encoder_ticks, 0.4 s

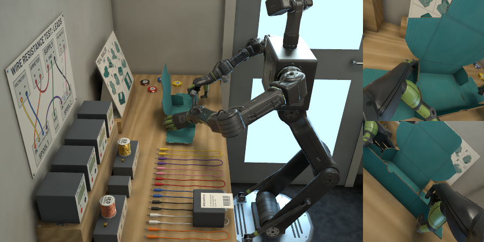R joints 12 69 -40 134 11 -51 62, 418 -241 44, 29 5 -95, 94 18 30, 28, tips 16 17 107, 16 77 107, 6 43 74, -10 41 65, -21 39 59. L joints 76 36 -107 103 23 -24 137, 489 -25 46, -8 -82 -56, -98 -5 22, 96, tips 23 37 106, 22 -128 109, 4 -128 111, -12 -122 112, -29 -118 91. Torso joints 451. Base. Camera 449 1630 1051, 2 -85 -53, -100 -3 0
2187,2835,1593,3570,2171,1463,2752,28,16,17,107,16,77,107,6,43,74,-10,41,65,-21,39,59,2909,2461,836,3223,2312,1777,3612,96,23,37,106,22,-128,109,4,-128,111,-12,-122,112,-29,-118,91,451,0,0,2048

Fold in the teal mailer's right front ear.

2167,2818,1587,3549,2138,1479,2757,29,16,17,107,16,77,107,6,43,75,-10,41,66,-21,40,60,2884,2461,850,3219,2278,1772,3613,96,15,29,113,21,-124,111,4,-126,111,-13,-123,111,-29,-118,91,451,0,0,2048
